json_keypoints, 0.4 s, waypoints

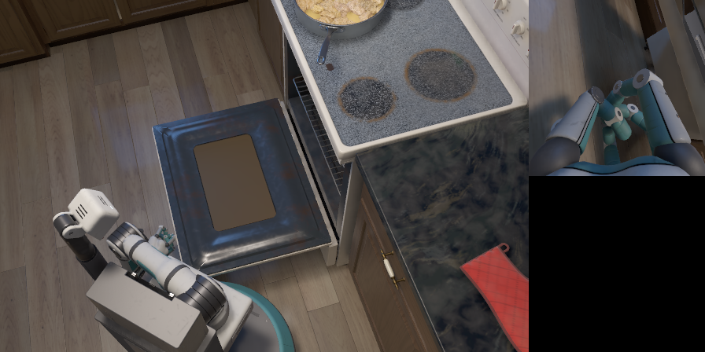R 372 442 138, 91 0 -41, 0 -100 0, 3, tips 0 13 95, 3 -14 117, -1 -2 117, -10 -8 114, -10 -18 110. Camera -311 -507 2332, 43 29 -85, 49 -87 -5
{"arm": {"points": [262.4, 442.6, 187.0, 372.1, 453.5, 138.3, 372.1, 430.6, 138.4], "thumb": [0.0, 13.2, 94.8], "index": [3.3, -14.4, 116.6], "middle": [-0.8, -2.1, 117.0], "ring": [-10.4, -7.5, 114.5], "little": [-9.6, -18.2, 110.2]}}

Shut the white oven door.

{"arm": {"points": [307.9, 397.3, 180.8, 417.7, 410.6, 132.2, 417.6, 383.1, 132.3], "thumb": [0.0, -3.2, 129.1], "index": [15.3, 0.6, 25.6], "middle": [13.2, 7.3, 21.3], "ring": [-11.4, 8.5, 20.5], "little": [-10.6, 5.8, 23.1]}}
